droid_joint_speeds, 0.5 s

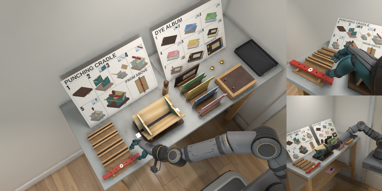R joints -3 55 49 89 51 -28 -38, 555 395 90, 16 58 -80, 98 -2 18, 36, tips 12 15 105, 18 64 106, 3 63 105. Torso joints 565. Base. Camera 318 466 1155, 38 -22 -90, -55 -84 -3

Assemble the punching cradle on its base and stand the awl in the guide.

[-0.23, 0.27, 0.05, -0.52, 0.81, -0.07, -0.83, 0.55, 0.000, 0.000, 0.000, 0.000, 0.000, 0.000, 0.000, 0.000, 0.000, 0.000, 0.000, 0.000, 0.000]
